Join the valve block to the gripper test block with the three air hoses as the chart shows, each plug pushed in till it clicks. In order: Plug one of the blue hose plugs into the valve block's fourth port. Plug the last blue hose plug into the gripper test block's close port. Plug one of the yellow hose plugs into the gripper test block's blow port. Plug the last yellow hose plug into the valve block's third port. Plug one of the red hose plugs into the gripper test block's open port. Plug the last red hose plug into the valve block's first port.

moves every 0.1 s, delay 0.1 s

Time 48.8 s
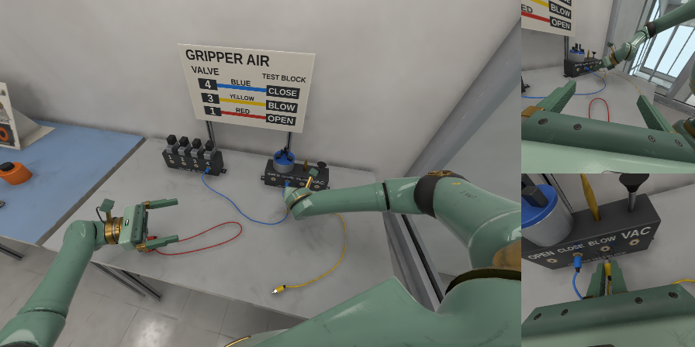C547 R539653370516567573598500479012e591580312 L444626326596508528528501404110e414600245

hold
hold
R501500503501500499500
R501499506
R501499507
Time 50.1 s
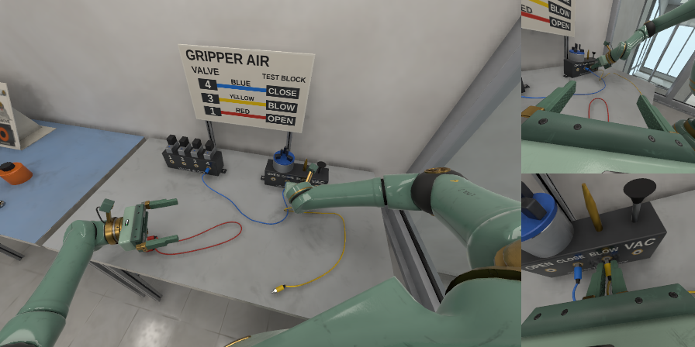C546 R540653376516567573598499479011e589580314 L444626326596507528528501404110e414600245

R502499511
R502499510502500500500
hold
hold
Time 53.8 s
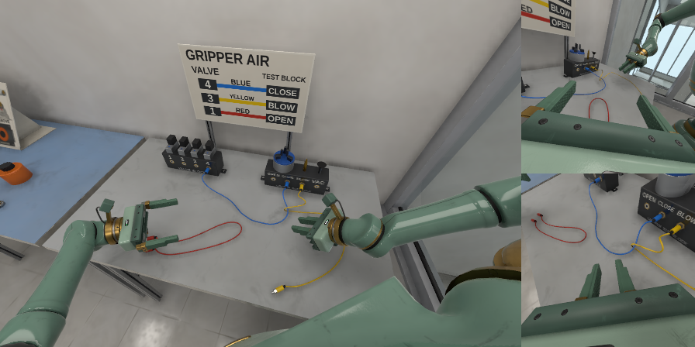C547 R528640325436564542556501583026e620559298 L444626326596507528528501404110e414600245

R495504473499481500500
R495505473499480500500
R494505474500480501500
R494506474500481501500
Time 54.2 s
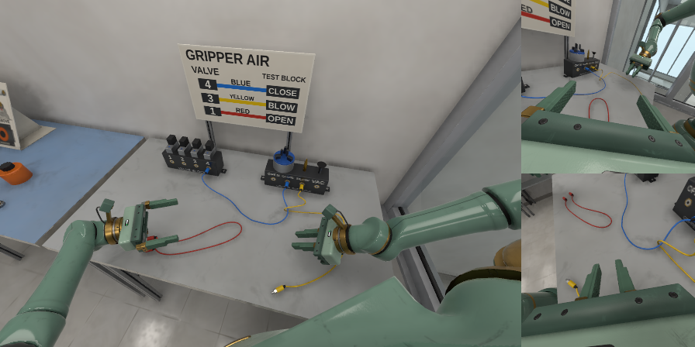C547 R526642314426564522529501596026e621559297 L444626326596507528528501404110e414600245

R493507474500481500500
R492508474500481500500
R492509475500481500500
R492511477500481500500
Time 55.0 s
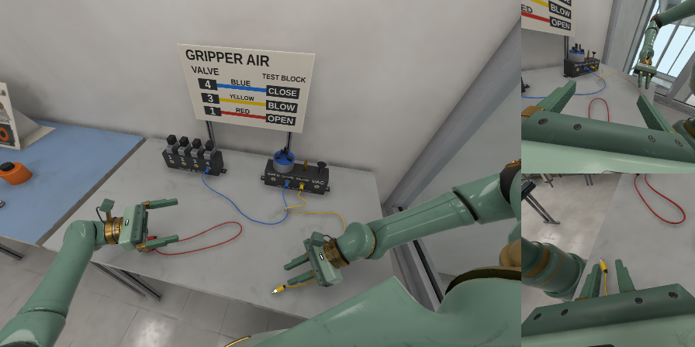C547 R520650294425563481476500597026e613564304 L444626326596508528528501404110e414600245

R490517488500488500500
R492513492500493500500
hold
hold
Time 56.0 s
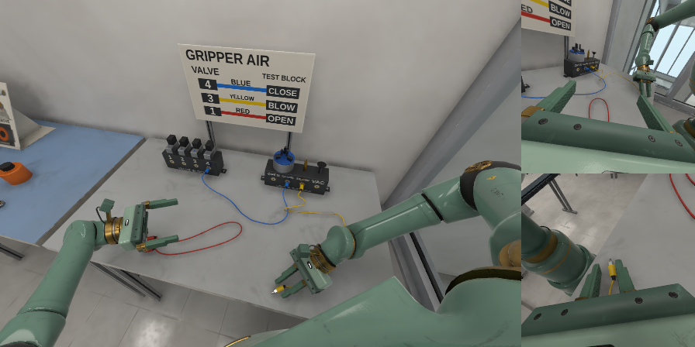C547 R515657288429563467458500591026e605570309 L444626326596507528528501404110e414600245

R497502501501498499500
R497503501
R497504500500499500500
R499505499500499500500
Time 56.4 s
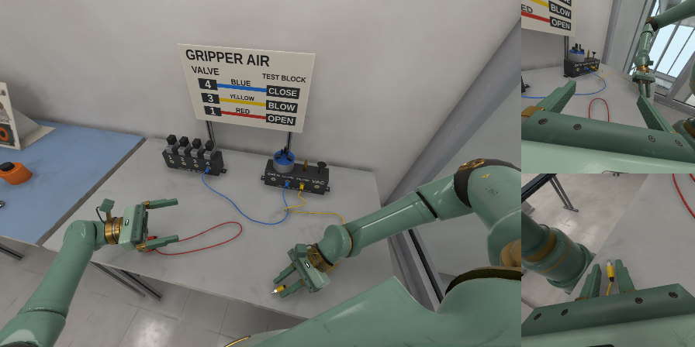C547 R514658289431563466456500590026e602571310 L444626326596507528528501404110e414600245

R500505500
R500505500
R500505500
R501505500
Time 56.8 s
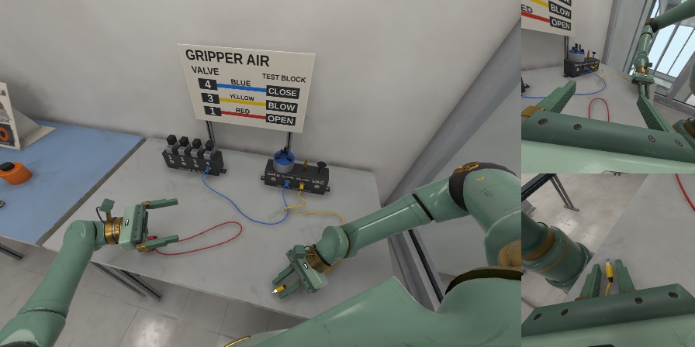C547 R514661289431563465455500589026e602573309 L444626326596507528528501404110e414600245

R501505499
R500500500
hold
hold
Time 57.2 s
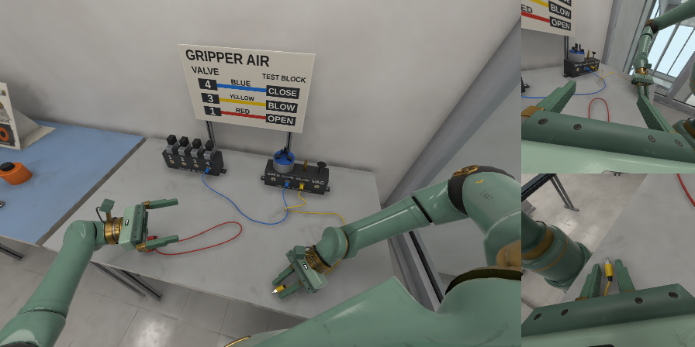C547 R514661289431563465455500589027e602574309 L444626326596507528528501404110e414600245

R500500499
hold
hold
R500500499500500500474
hold
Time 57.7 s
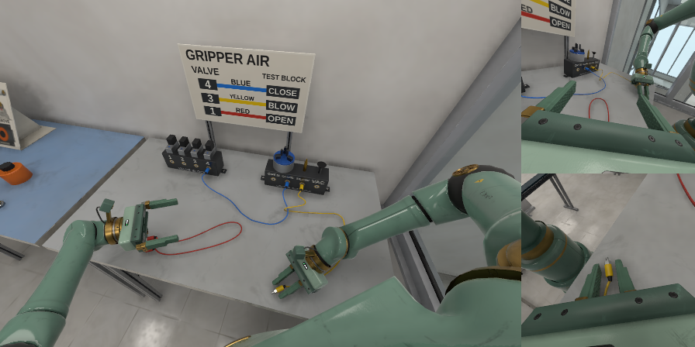C547 R514661289431563465455500589021e602573309 L444626326596507528528501404110e414600245

hold
hold
hold
hold
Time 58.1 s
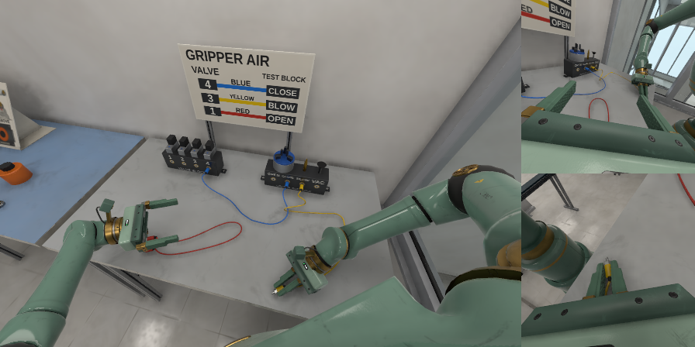C547 R514661289431563465455500589012e602573309 L444626326596507528528501404110e414600245

hold
R500489502
R501480504500503500500
R501480507500509500500
R500484510500515500500
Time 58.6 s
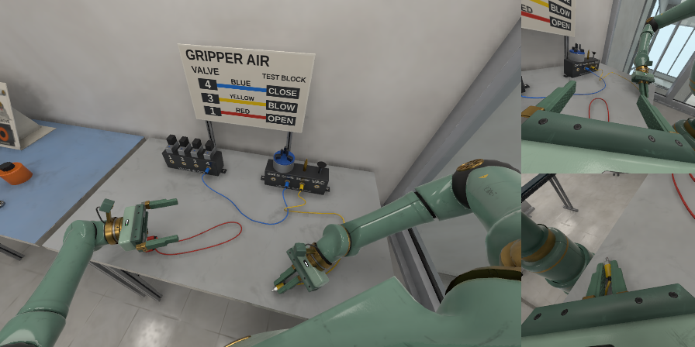C547 R514657290430564467457500590011e603570310 L444626326596507528528501404110e414600245

R501487512500518501500
R502488514500519501500
R502489515500519501500
R502490516501519500500
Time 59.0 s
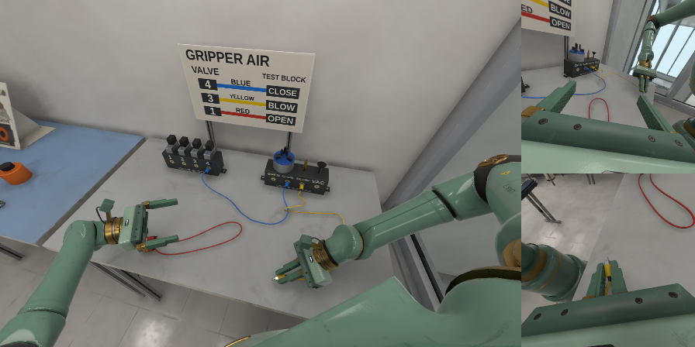C547 R515651296424563487484500599011e609565307 L444626326596507528528501404110e414600245

R503492517501519500500
R504493517500519500500
R504494517500519501500
R504494518501519501500
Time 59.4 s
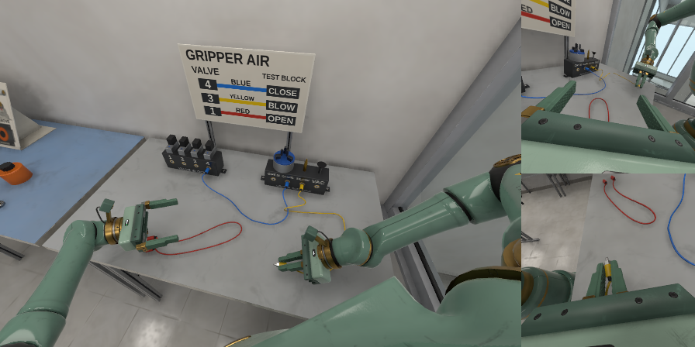C547 R516647303423563510513500599011e612564304 L444626326596507528528501404110e414600245

R504495518501518500500
R504495518500518500500
R505496519500519500500
R506497519501519500500
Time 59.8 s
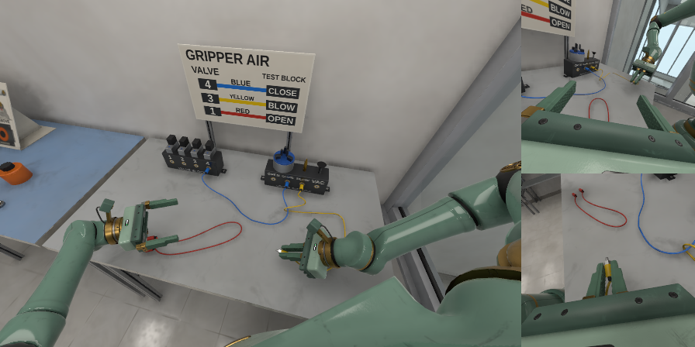C547 R517646310428563528536500593011e613565303 L444626326596507528528501404110e414600245

R505497518501519500500
R505497517500519500500
R506498518500519500500
R506498518501519500500
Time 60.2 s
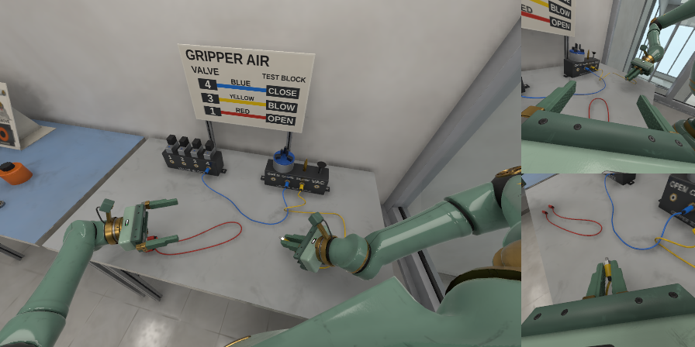C547 R520644320440563549564500577011e612569302 L444626326596507528528501404110e414600245

R506498518501519500500
R506498517500519500500
R507499517500519500500
R507499517501519500500
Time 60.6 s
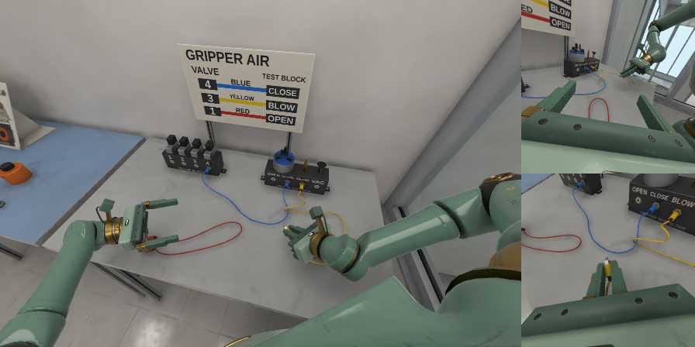C547 R523644328456563564583500556011e609574303 L444626326596508528528501404110e414600245

R506499516501519500500
R507499517500519500500
R507500516500519500500
R507500516501519500500
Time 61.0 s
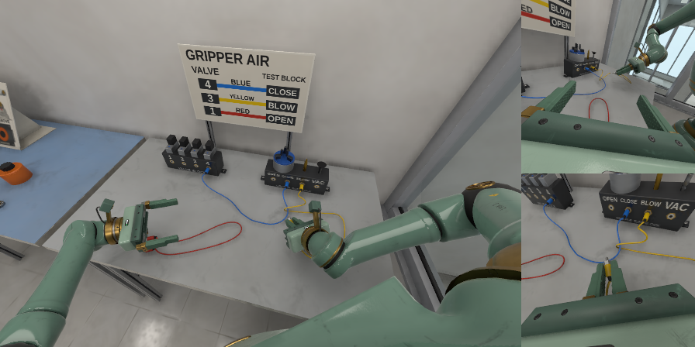C547 R526644335476563574595500531011e604580303 L444626326596508528528501404110e414600245

R507500516501519500500
R507500515500518500500e485512502
R507500515500518500500e484512502
R506499514500518500500e484513501
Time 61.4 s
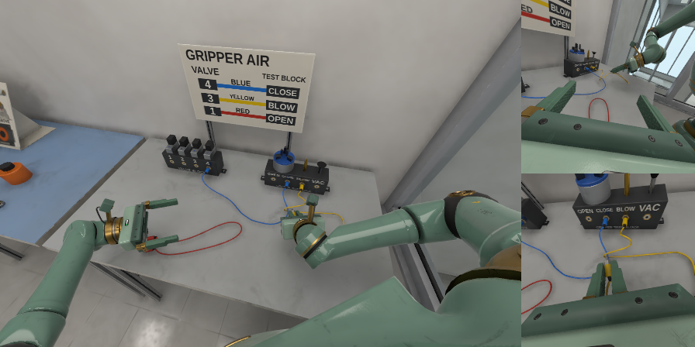C547 R528644341495563578600500507011e599585303 L444626326596508528528501404110e414600245

R504500508500511500500
R501499502500504500500
hold
R500500499
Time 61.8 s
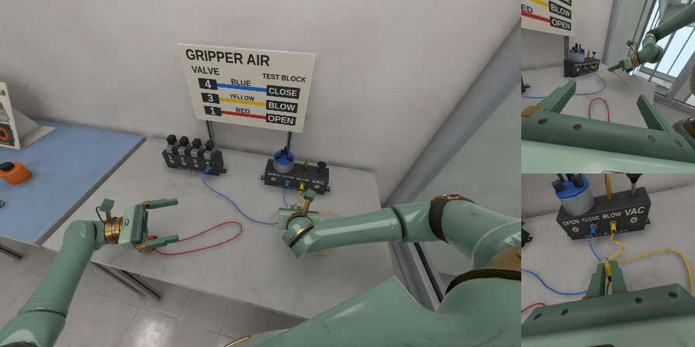C547 R530644345508563577599500489011e595588303 L444626326596508528528501404110e414600245

hold
B502502501
B505505502
B508508502
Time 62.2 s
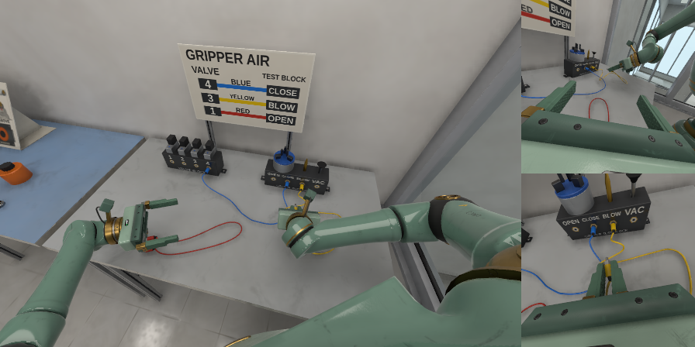C547 R530644345508563577599500489011e594588303 L444626326596508528528501404110e413600245

B511512503
B515516505
B518518506
B520521506
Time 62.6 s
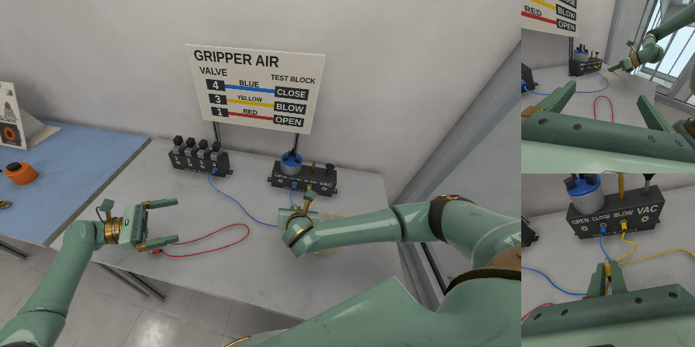C547 R530644345508563577599500490011e593588304 L444626326596508528528501404110e412600245

B522524507
B525526508
B527528509
B529530510
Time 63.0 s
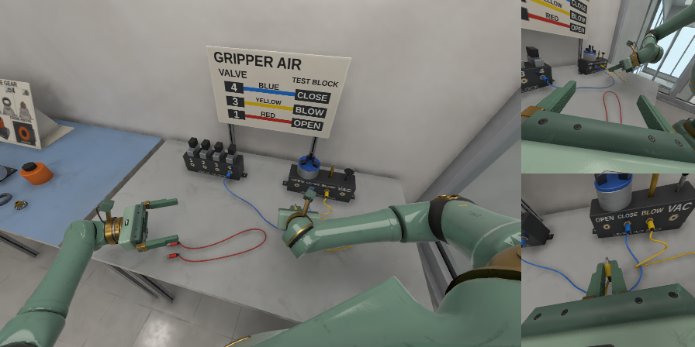C547 R530644345508563577599500490011e592588304 L444626326596508528528501404110e411600245

B530532510
B530533510
B531533510
B531532510
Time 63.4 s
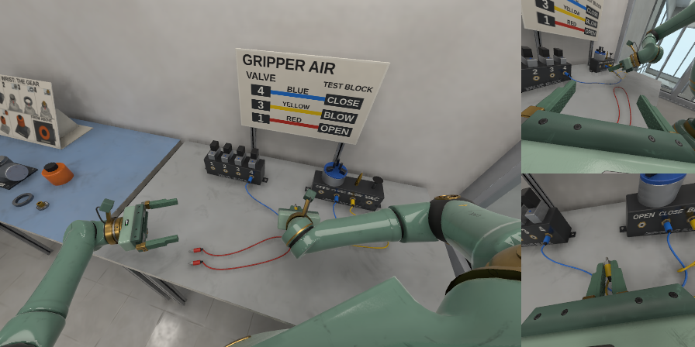C547 R530644345508563577599500490011e592588304 L444626326596507528528501404110e411600245

B530532510
B530531509
B529530509
B527529509
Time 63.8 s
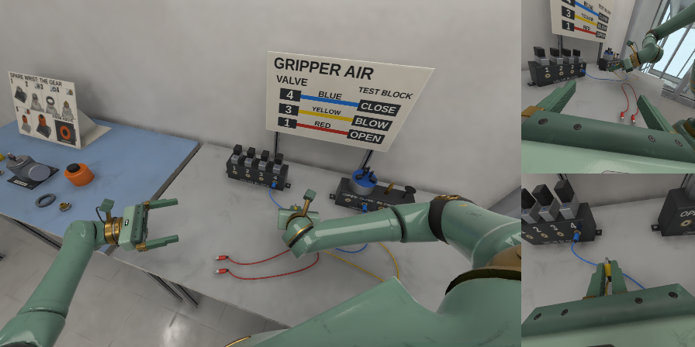C547 R530644345508563577599500490011e593588304 L444626326596507528528501404110e412600245

B525527508
B523524507
B521522507
B518519506
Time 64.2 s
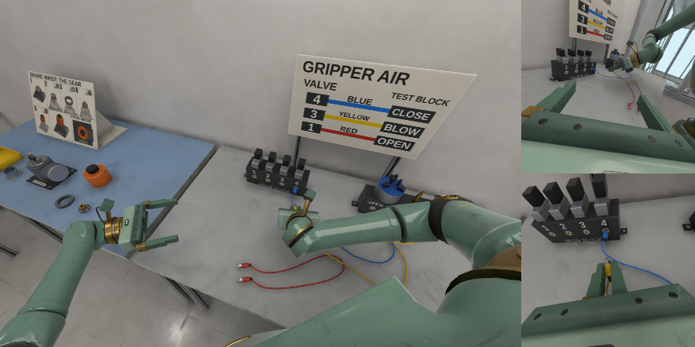C547 R530644345508563577599500489011e593588304 L444626326596507528528501404110e412600245

B515516505
B512513504
B509509503
B506505502
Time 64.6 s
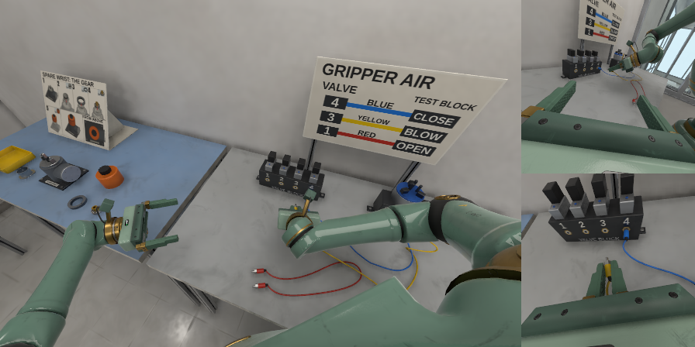C547 R530644345508563577599500489011e595588303 L444626326596507528528501404110e414600245

hold
hold
hold
hold
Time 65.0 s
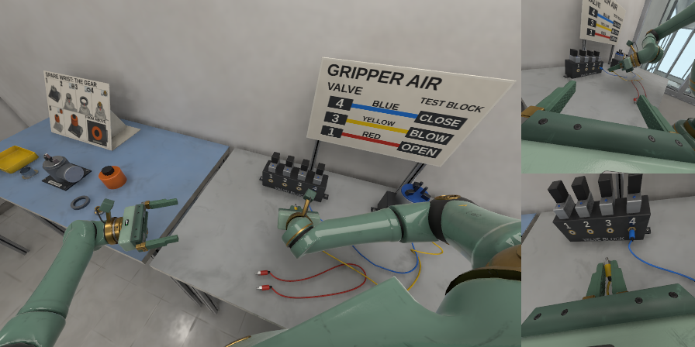C547 R530644345508563577599500490011e595588303 L444626326596507528528501404110e414600244

hold
hold
hold
R499504509500501500500
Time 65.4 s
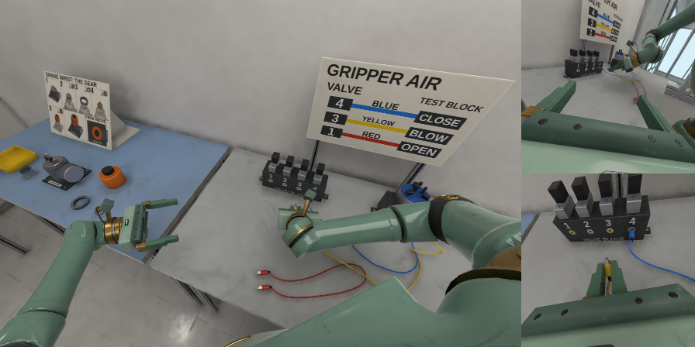C547 R530644345508563577599500490011e595588303 L444626326596507528528501404110e414600245

R499508519500503500500
R501510524499508501500
R504510524498514501500
R506510524498516501500
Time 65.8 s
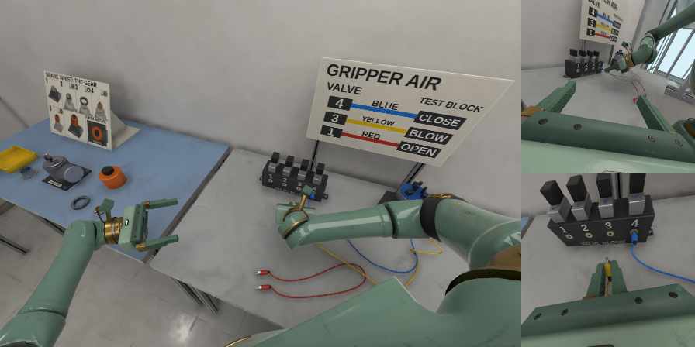C547 R530648353515564576598500481011e589590305 L444626326596508528528501404110e414600244

R507509523498513500500
R507507521499507500500
R506505518
R504502510
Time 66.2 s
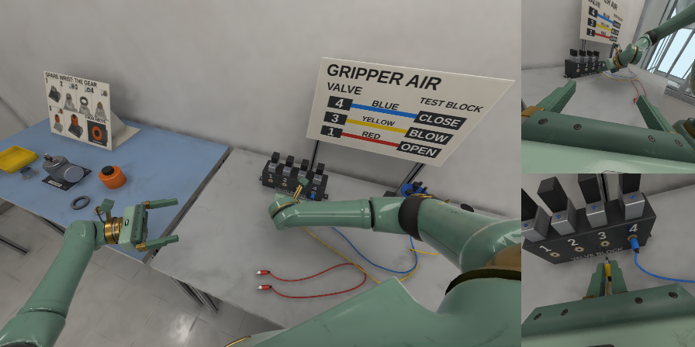C547 R533652363526566571594500465011e584590307 L444626326596508528528501404110e414600244

hold
hold
hold
hold
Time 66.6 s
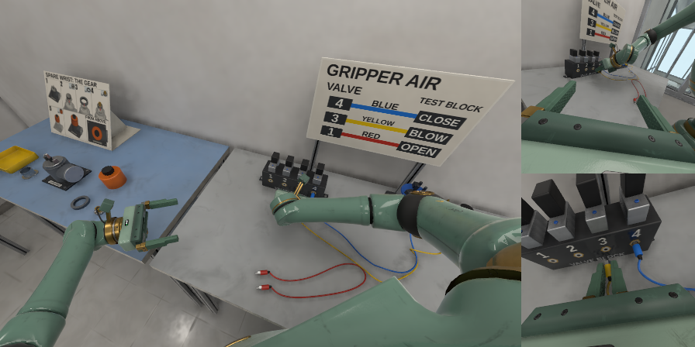C547 R534652365526566571594500466011e584590307 L444626326596507528528501404110e414600245

R501500503
R502500506499500501500
R503499507
R503499506
